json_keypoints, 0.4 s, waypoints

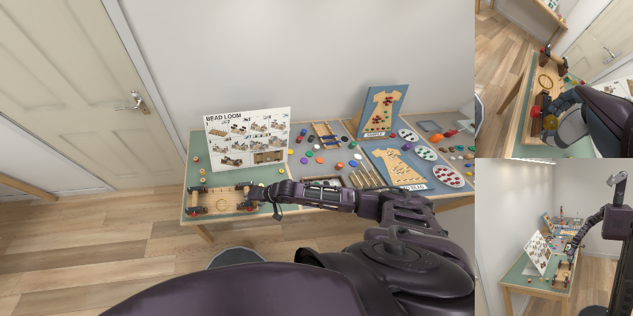R 340 -115 85, 0 0 -100, 50 87 0, 30, tips 12 18 104, 20 61 105, 5 60 105, -9 35 48, -18 35 44. Base. Head -8 55. Camera 122 -14 747, 57 -8 -82, -14 -99 0
{"arm": {"points": [340.0, -114.7, 204.9, 327.3, -136.9, 85.0, 352.5, -93.4, 84.8], "thumb": [12.1, 17.7, 104.4], "index": [19.8, 61.0, 105.4], "middle": [5.0, 60.1, 105.1], "ring": [-8.5, 35.1, 48.3], "little": [-18.4, 34.9, 43.6]}, "base": [0.0, 0.0, 0.000], "head": [-0.141, 0.959]}

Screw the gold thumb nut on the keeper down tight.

{"arm": {"points": [342.5, -117.5, 204.5, 346.6, -142.8, 84.6, 337.4, -92.9, 84.4], "thumb": [12.2, 17.4, 104.5], "index": [20.1, 60.3, 105.4], "middle": [4.9, 60.0, 105.0], "ring": [-8.5, 34.1, 54.3], "little": [-17.2, 32.0, 48.3]}, "base": [0.0, 0.1, 0.000], "head": [-0.143, 0.958]}
